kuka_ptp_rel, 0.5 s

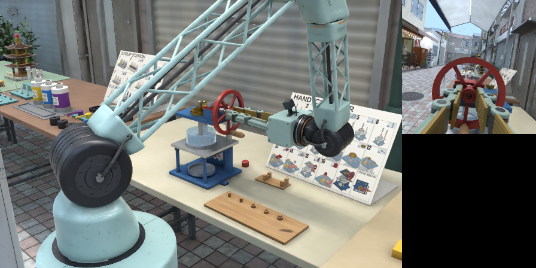R joints 110 50 120 70 93 9, 146 -613 269, 100 0 0, 0 -100 0, 27. Torso joints 31. Base. Camera -679 415 686, 65 -68 -35, -73 -68 -3

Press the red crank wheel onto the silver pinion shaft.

PTP_REL {A1 -0.79, A2 -0.10, A3 0.47, A4 0.76, A5 -0.24, A6 -0.30}
GRIP(0.0)
